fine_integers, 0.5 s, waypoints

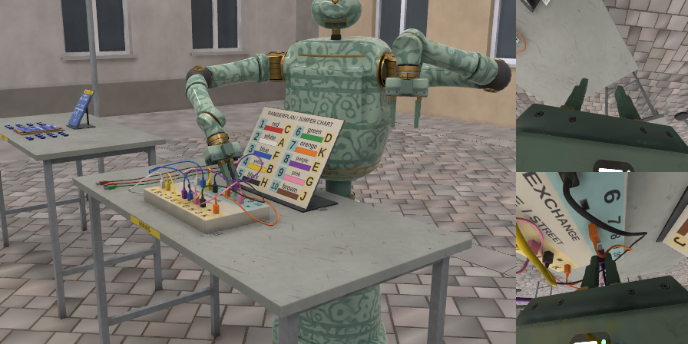R 542 -84 946, 18 52 -83, -94 34 1, 12. L 373 378 1145, 16 5 -99, -35 94 -1, 50. Base. Camera 1866 925 1395, -80 -55 -24, -57 82 -1
54228,-8384,94585,-15037,21561,4709,1193,37258,37840,114488,-5280,29306,351,5020,0,0,0

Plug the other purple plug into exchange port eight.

54320,-8484,94088,-15059,21555,4633,0,37216,37816,114524,-5293,29256,400,5020,3,5,5
